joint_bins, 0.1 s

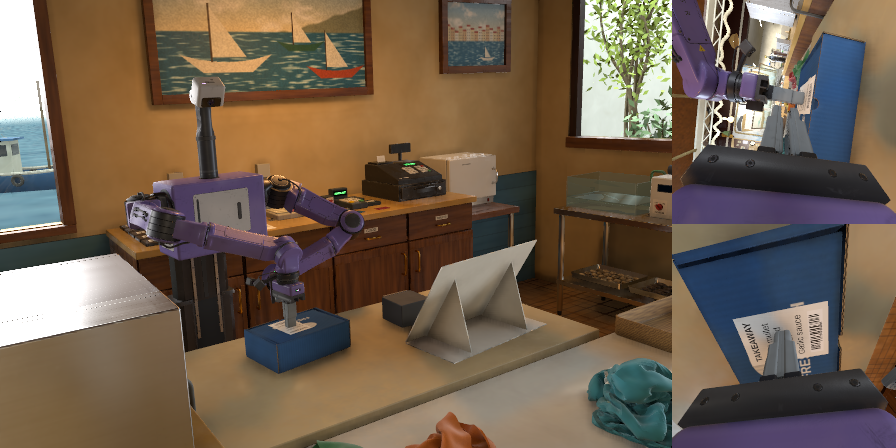R joints 93 13 70 79 -59 -85 -3, 521 -7 94, 0 0 -100, -100 -4 0, 0. L joints 57 47 61 130 144 -87 -134, 393 41 132, 89 -46 0, 0 0 -100, 10. Torso joints 784. Base. Camera 1961 -887 726, -79 58 -20, 60 80 -5

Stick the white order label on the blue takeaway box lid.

131 134 127 145 125 130 138 0 128 128 128 128 128 128 128 28 129 128 128 128
